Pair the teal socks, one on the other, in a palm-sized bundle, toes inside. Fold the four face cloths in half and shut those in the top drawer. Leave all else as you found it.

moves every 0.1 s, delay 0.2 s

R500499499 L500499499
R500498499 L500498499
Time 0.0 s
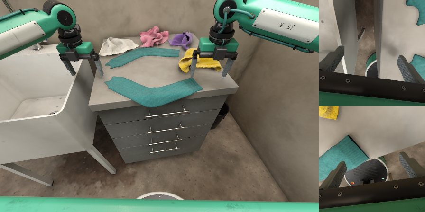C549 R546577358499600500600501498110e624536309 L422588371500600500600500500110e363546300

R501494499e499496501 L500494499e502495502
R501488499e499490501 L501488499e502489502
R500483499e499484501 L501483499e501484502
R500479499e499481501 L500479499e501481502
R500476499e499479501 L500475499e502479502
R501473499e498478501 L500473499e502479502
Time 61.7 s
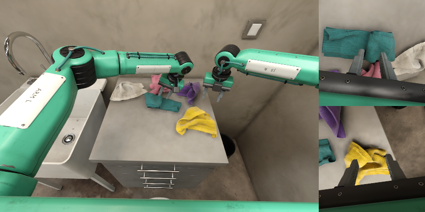C549 R562618365500600500595500469057e631550304 L504626378467594510408466518032e439555334

hold
hold
R496500500 L488494495501493497503
R493500501 L477489491501487493506
R490500502 L471486490500485492500
R489500502 L472487490500484492503
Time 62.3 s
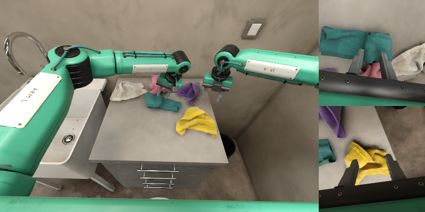C549 R561618365499600500595500469057e630550305 L500625376469595508406469511038e435555334

R491501502 L473487490500484492500
R493502502 L474487490500485492503
R492501502 L474487490500485492500
R491501502 L473487490500485492503e465497490
R491501502 L472487489500485492500
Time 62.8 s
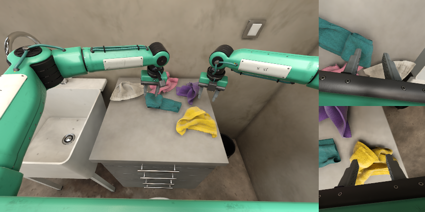C549 R557619367500600500595500469057e628550308 L486618372483599502403484484044e414554331

R492501501 L473486490500485493503
R492500501 L473486490500485493500
R492502502 L474487490500484493500
R489504502 L476491490500484495500
R487506502 L479495490500484498500
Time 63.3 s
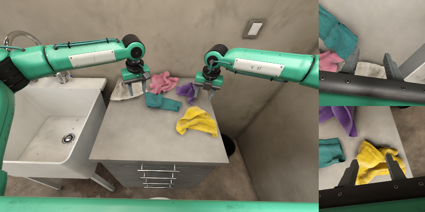C549 R553619368500600500595500469057e625551310 L473611367496600500409496459050e393552323

R486507503 L480496490500484500500
R487507503 L480496489500484501503e485496490
R486507502 L480496489500484501500e484496489
R486507501 L480496489500483500500e485499489
R486508501 L480496490500483500500e483499487
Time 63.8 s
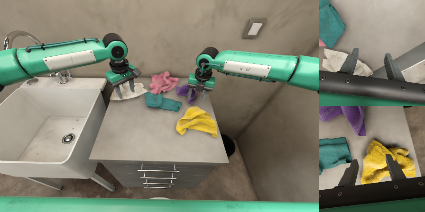C549 R546623371500600500595500469057e619553314 L461608361500600500427500431053e380551316

R486507502e486504509 L480496490500484500500
R486507503e487502508 L480495490499484500500
R486506503501500500500 L480496489499484500500
R487508502 L480497489500484500500
R487507502 L481496490500484501503
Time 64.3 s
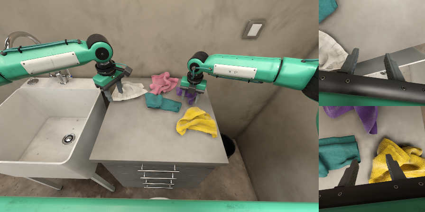C549 R538628372500600500595500469057e613555319 L450607356501600500452500412053e371550308

R486507502 L481495490500483501500
R487507502 L482496490500485500500
R493504501 L489497493500491500500
L497498497
R501499499
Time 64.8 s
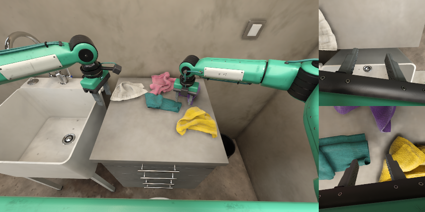C549 R531633374500600500595500469057e607558322 L440605351500600500480500402056e363550300

L502499500500500500500
hold
hold
L501499498
R502499499 L502499499
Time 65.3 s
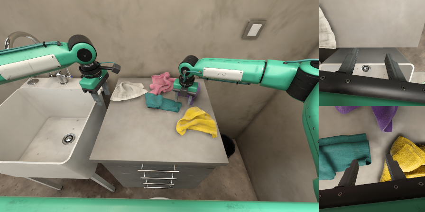C549 R531633374500600500595500469057e606558323 L439605351500600500481500402056e362550299

L502499499
hold
R500499498
hold
R497504500500500501496
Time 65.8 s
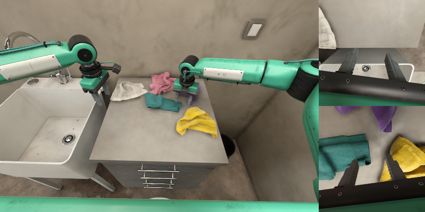C549 R531633374500600500595500469057e606558323 L440605351500600500481500402056e362550299

R492512502501501502500
R488518502501501503500
R486519503501501503500
R489516502501501503500
R495511500
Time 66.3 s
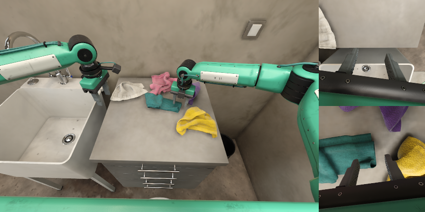C549 R528637375497600501595503468053e604561323 L440605351500600500481500402056e362550299

R500508499501500500497
R501508499
R501508499500500500500
R501508499
R500506499
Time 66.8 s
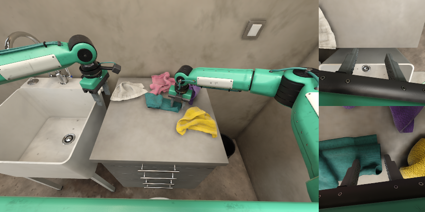C549 R525645376495600502594505467050e602565324 L440605351500600500481500402056e362550299

hold
hold
hold
R500502499500500500495
R499502499500500500488
R499502499
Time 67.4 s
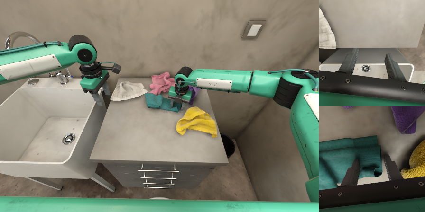C549 R525646376495600502594506467049e602566324 L440605352500600500481500402056e362550300

R499503499499500499494
R498503499
R499503499500500499494
R499503499
R499503499500500500494
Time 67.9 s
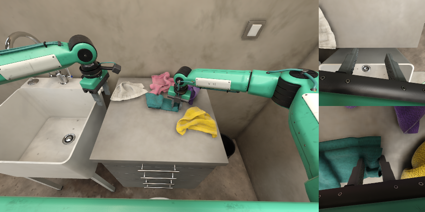C549 R524646376495600502594506467031e601567325 L440605352500600500481500402056e362550300

hold
R500503499499500500493
R499503500
R499504500500500499495
R499504499
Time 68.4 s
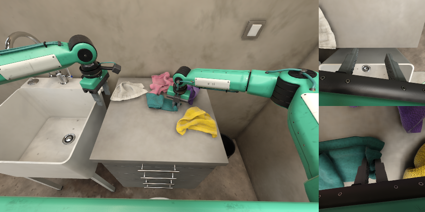C549 R523646377494600502594506467013e600567325 L440605352500600500481500402056e362550300

R499504499
R498504499
R498504499
hold
hold
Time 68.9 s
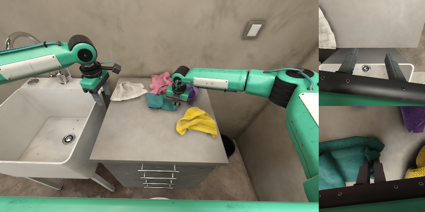C549 R522646377495600502594505467008e599567326 L440605352500600500481500402056e362550300

hold
R498499499499500499500
R496493500499500498500
R494489502499499498500
R495486502500499498500
R495485501500499498500
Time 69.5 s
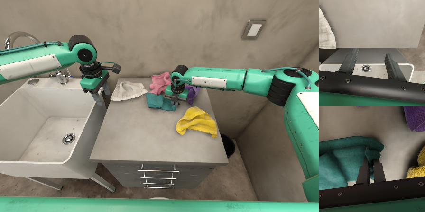C549 R521645377496600501594504467008e597566326 L440605352500600500481500402056e362550299

R494485501500499497500
R490486503500498495500
R485485505501496493500
R482483506502495491500
R482484506503495490500
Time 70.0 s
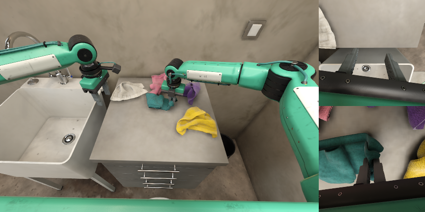C549 R517638379502600500595498470008e591562328 L440605351500600500481500402056e362550299

R482488505503496491500
R480492505503496491500
R479494506503495491500
R481495505503495492500
R489497502502497495500
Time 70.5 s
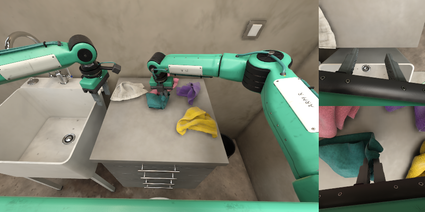C549 R506631382519598505596483477008e573556332 L440605351500600500481500402056e363550299

R497498500
hold
hold
hold
hold
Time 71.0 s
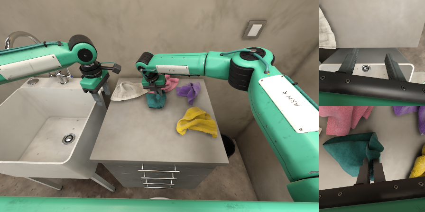C549 R501630384526596509595476481008e564555332 L440605351500600500481500402056e363550299

R494503500501499498500
R489506502502498495500
R486507502503498493500
R486507502503498493500
R490508501502498495500
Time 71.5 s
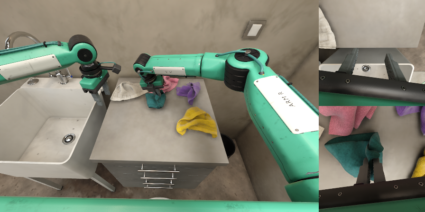C549 R498632385529595510595473482008e559556332 L440605351500600500481500402056e362550299

R495509500501499497500
R497509500501499498500
R497510500501499497500
R496510499501499497500
R496508500501499497500
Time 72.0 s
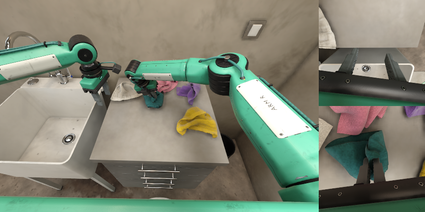C549 R493637386537592514592465484008e549559331 L440605351500600500481500402056e363550299

R498505499
hold
hold
R501499499
hold
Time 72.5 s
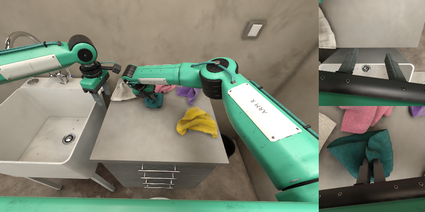C549 R492641386541590515591461485008e544562331 L440605351500600500481500402056e363550299

R500499499500500500505
R499499499
R498498500500500501505
R497497500
R497497499501500500508
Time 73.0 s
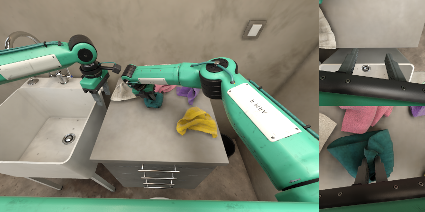C549 R491640386541590515591461485013e544562330 L440605351500600500481500402056e363550299

R497497499
R496497500500500501500
R493496500500500502500
R491496499501500503503
R490495499501500504500
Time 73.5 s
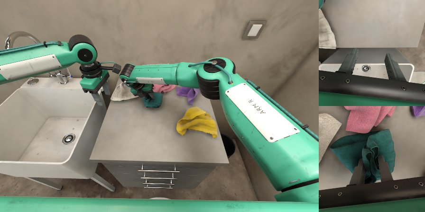C549 R489639386541590516591462485026e542562330 L440605351500600500481500402056e363550299

R490495499501499504500
R490495500500499504500
R492492498499500505500
R498484495498500506500
R503476494497500508500
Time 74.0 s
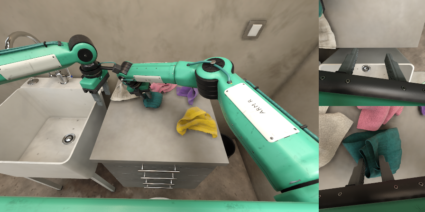C549 R484638387535592517593467485029e540561330 L440605351500600500481500402056e363550299

R505473493496500509500
R504479494496500507500
R502489497
hold
hold
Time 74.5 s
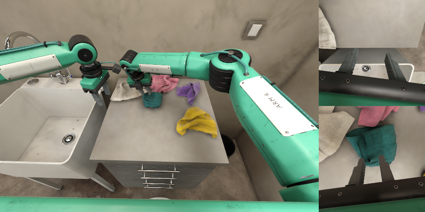C549 R483628385523597512597479486029e550556332 L440605351500600500481500402056e363550299

hold
R502499498
hold
R505498497500500502503 L503499498500497500500
R516495493500501505500 L505500496500490500500
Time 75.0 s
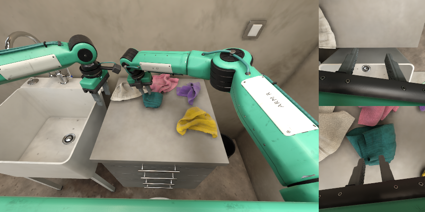C549 R483626384522597511597480487029e550555332 L440605351500600500481500402056e363550299

R526491489500502508500 L508500494500484500497
R530490487500502509500e548494500 L511500494500482501500
R530490487499502509500e545495498 L510500494500482501500
R529490488499501509500e546496495 L508501494500482500500
R528490487499501509500 L508501494500482500500
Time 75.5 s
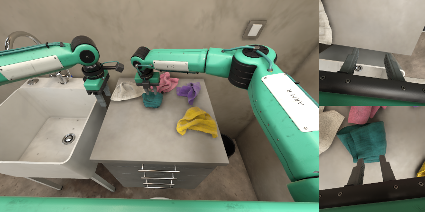C549 R492623381512599511598490485032e567552332 L443605350500600500501500400053e364550301

R528491487499502509500 L509501493500482500500
R529490488499502509503 L509500493500482500500
R529490488499502509500 L509500494500482500500e504497504
R528490487500501509500 L509501494500482500500
R528491487500501509500 L508501494500482500500
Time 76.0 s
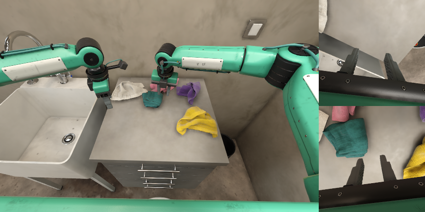C549 R505618375497599510598504482034e592551328 L447606347500600500531500405053e365550302

R528490487499502509500 L508501493500482500500
R528491488499502509500 L509500494500482500500
R528493489500501509500 L511501494500482500500
R527498490501501510500 L515502494500482500500
R525502491502502511500 L518503494500483500500
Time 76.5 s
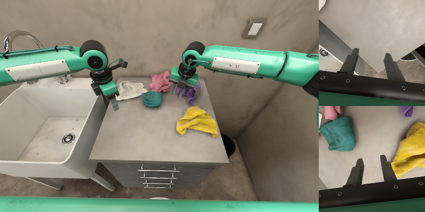C549 R522613368479597510595523479035e614553318 L451606344500600500564500423053e367549304

R525505492503502511500 L520504494500483500500
R525505493503501511500 L520504494500483500500e516497513
R524505492503501511500e528511471 L520503494500483500500
R524505492503501511500e526510470 L520503494500483500500
R524504492503501511500e526510468 L520504494500483500500
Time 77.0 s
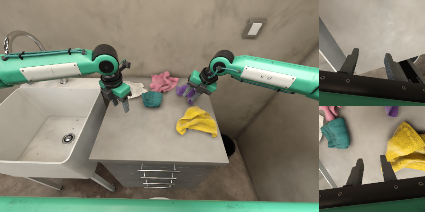C549 R536614364461591515588542478035e633559303 L461608342500600500585500448053e373549310

R525505492503502511500 L520504494500483500500
R524504492503502511500 L519503494500483500500
R524503493503501512500 L519502494500482500500
R524505492503501512500 L519504494500482500500
R524505492504502511500 L519504494500483500500
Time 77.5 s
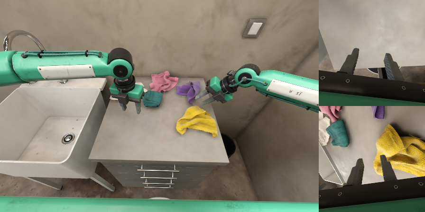C549 R549616361443580521577560479035e647564285 L471610339500600500598500478053e381548316

R524505492503502511500 L519504494500483500500
R524504492503501511497 L519504494500483500500
R523505493503501511500 L519504495501483500500
R519505494503501510500 L520505495501483500500
R509505496502501507500 L523507497500482499500
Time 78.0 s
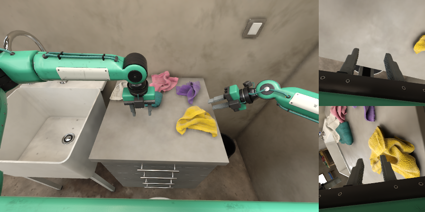C549 R563619357428564527562576481032e655568268 L482613337500600500599500511053e391550322

R501505498501501504500 L525510498500482499500
R497505500501501503500 L525512499501482499500e525503510
R496506499501500503500 L525512499501482499500e525504509
R497506499501500503500e498504503 L526511499501482499500
R497506499500500503500e498502504 L526511498501482499500
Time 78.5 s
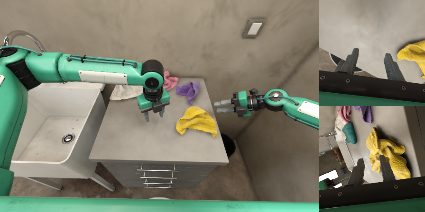C549 R568623356422554531551584483032e657571261 L495618336500600500590499543053e403552328

R497505499501500503500 L526511499501482499500
R497506498501501503500 L525512499501482499500
R498505499501501503500 L526511499501482499500
R498505499500500503500 L526511499501482499500
R497505499500500503500 L526511499500482500500
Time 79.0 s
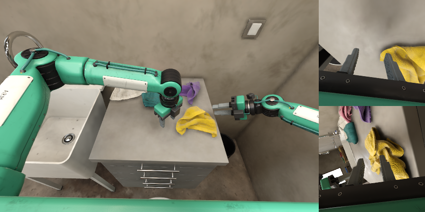C549 R566627356419549532546587484032e656573262 L510625336501600502570498571053e417556332

R496505499501500503500 L526511499500482500500
R496506499501500504500e497517498 L526511499501482499500
R498504499e497520495 L521510498501485499500
R499502498 L511505498501492499500
R499499499
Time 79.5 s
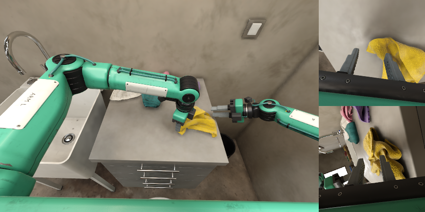C549 R565630356416544532541590485032e655578261 L523631336501600502545498589053e432561334

hold
hold
hold
hold
L498499499
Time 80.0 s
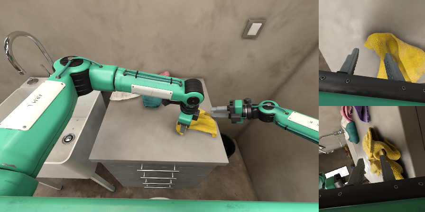C549 R565631356416543532540590485032e655581260 L528633336501600503536496593053e435563334

hold
hold
hold
R496500501 L499505498500500500494
R493502502 L499510497500500500488
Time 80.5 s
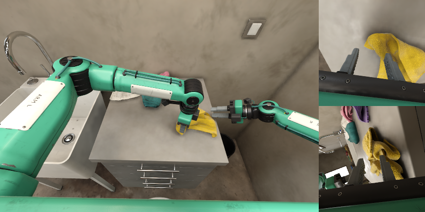C549 R565631356416543532540590485032e655581260 L527633336501600503536496593053e435562334

R491503503e495512505 L498513497
R491502503 L498512497500500500495
R492503503500501501500 L499512497
R492502503 L499512497
R491501502500500500500 L499510498
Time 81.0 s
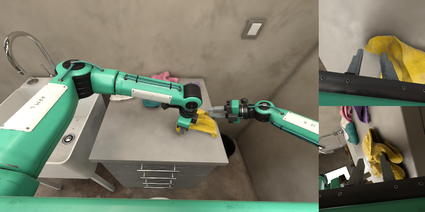C549 R562633357416543532540590485032e654584262 L527638335501600503536497593036e435566334

R491499502 L499506499
R490499502 L499504499
R490499502 L499504499
R490499503 L499504499
R490499503 L499504499
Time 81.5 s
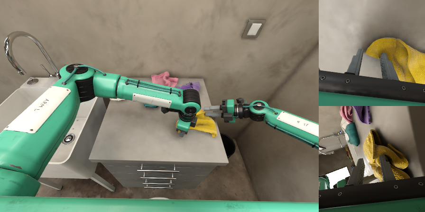C549 R558634359415542533539591484032e652587265 L527643334501600503536497593036e435569333

R490499502 L499505499
R490499501 L499505499
R493499501 L499504499
hold
R500499500
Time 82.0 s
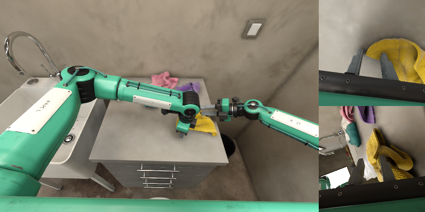C549 R553634361415542533539591484032e650588269 L527645334501600504536496593036e436570333

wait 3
R499499500
hold
R498499500
hold
hold
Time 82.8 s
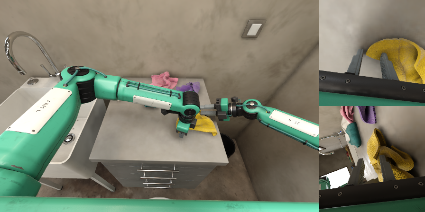C549 R553634361415542533539591484032e650588269 L527645335502600504536496593036e436570333

hold
L499503499499500500494
L499503500499500500488
L499503500
L499503500499500501494
hold
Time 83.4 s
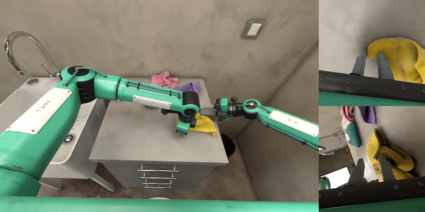C549 R552634361415542533539591484032e650588269 L527645335502600504536496593024e435570333

L499503500500500500494
hold
L499503500499500500496
hold
L499503500499500501495
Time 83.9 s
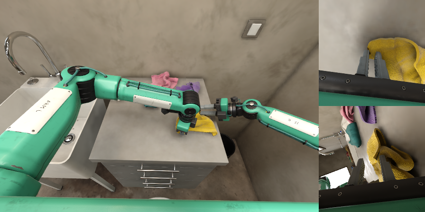C549 R552634361415542533539591484032e650588269 L528645336502600504536495593007e436570333

L500503501
L500503500500500500500
hold
hold
hold
L499501499500507498500e496500500
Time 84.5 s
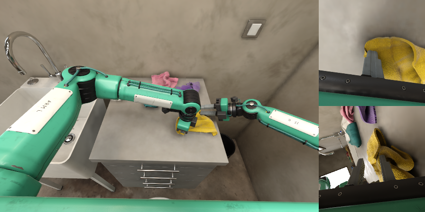C549 R552634361415542533539591485032e650588269 L528645336501600503536496593000e436570333

L499499499501514495500
L499498499501516493500
L499497499501516493500
L499495499501517494500e487500499
L499494499502517494500e487499499
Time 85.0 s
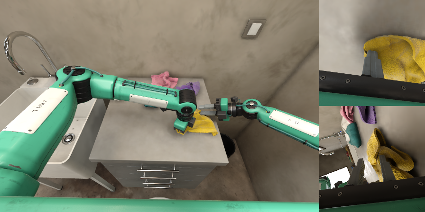C549 R552634361415542533539591484032e650588269 L528644336509600504552492585000e432570333

L499494499502516493500e487500499
L499495499501516493500e487501499
R499499499 L499495499501516494500
L499495499501515494500
L499497499500509496500
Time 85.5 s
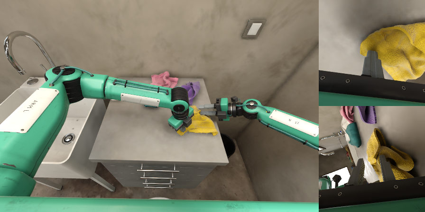C549 R552634361415542533539591484032e650588269 L528642336522598502574482565000e425570333

L499498499500503499500
hold
hold
L498498498502507501507
L498497498504513502510
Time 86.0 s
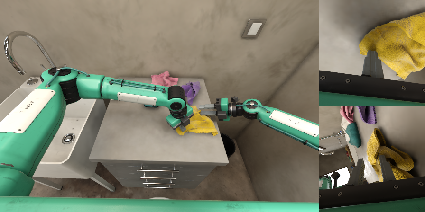C549 R552634361415542533539591484032e650588269 L528641336526597500580479556000e422570332

L498496498504515502500
L498496498504515502505
L498496497504516503500
L498496497504516503505e507489502
L497496498504515502500e504491501
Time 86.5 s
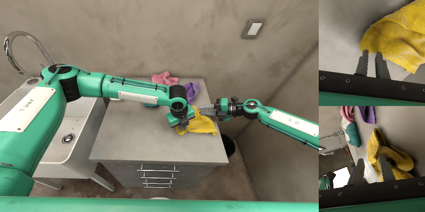C549 R552634361415542533539591484032e650588269 L527639336522598500592479534015e424568332

L497496498504515502505e505493501
L497496498504516503500e505495501
L498496498504516503505e505495501
L498495498504515502500e504492501
L498496497505515502505e504493501
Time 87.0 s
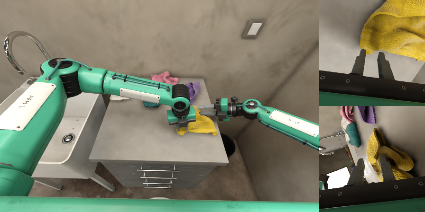C549 R552634361415542533539591484032e650588269 L526638335517599502598483504030e426564333

L498496498505515502500
L498496498504515503505
L497496498504515503500
L497496497504516503500
L498498498503516502500
